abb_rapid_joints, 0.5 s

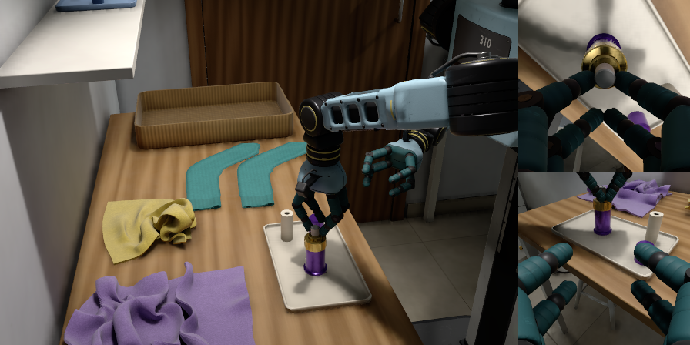R joints -53 30 -29 139 -17 -3 101, 278 -24 877, 75 63 -21, 65 -76 0, 49, tips 19 -33 131, 19 32 131, -19 33 131, -19 -33 131. L joints 105 33 -118 105 -82 68 27, 446 117 884, 0 0 -100, 76 -65 0, 13, tips 18 15 131, 19 -14 131, -19 -7 131, -19 7 131. Torso joints 679. Base. Camera 676 950 1466, -12 -87 -48, -99 15 -3
T_ROB_R: MoveAbsJ [-52.5,29.5,-28.7,138.8,-17.4,-3.2,100.8], vmax, fine, tool0;
T_ROB_R: g_MoveTo 48.6;
T_ROB_R: Set_thumb [19.0,-32.5,131.1];
T_ROB_R: Set_index [18.6,32.3,131.3];
T_ROB_R: Set_middle [-18.6,32.5,131.0];
T_ROB_R: Set_ring [-18.6,-32.8,131.4];
T_ROB_L: MoveAbsJ [105.0,33.2,-118.5,104.8,-82.4,67.8,26.5], vmax, fine, tool0;
T_ROB_L: g_MoveTo 12.6;
T_ROB_L: Set_thumb [18.4,15.0,130.9];
T_ROB_L: Set_index [18.6,-13.8,130.8];
T_ROB_L: Set_middle [-18.6,-7.2,130.8];
T_ROB_L: Set_ring [-18.6,7.4,130.6];
Set_torso [678.6];
Set_base [0.0,0.0,0.0];

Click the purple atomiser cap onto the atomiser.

T_ROB_R: MoveAbsJ [-52.6,29.5,-28.7,138.9,-17.5,-3.2,100.8], vmax, fine, tool0;
T_ROB_R: g_MoveTo 48.9;
T_ROB_R: Set_thumb [19.0,-33.2,131.1];
T_ROB_R: Set_index [18.6,32.4,131.3];
T_ROB_R: Set_middle [-18.6,32.8,131.1];
T_ROB_R: Set_ring [-18.6,-33.6,131.5];
T_ROB_L: MoveAbsJ [103.9,19.7,-114.8,100.0,-79.8,68.5,35.1], vmax, fine, tool0;
T_ROB_L: g_MoveTo 31.2;
T_ROB_L: Set_thumb [18.4,23.3,130.9];
T_ROB_L: Set_index [18.6,-23.8,130.8];
T_ROB_L: Set_middle [-18.6,-23.2,130.8];
T_ROB_L: Set_ring [-18.6,23.5,130.5];
Set_base [-0.1,0.0,0.0];
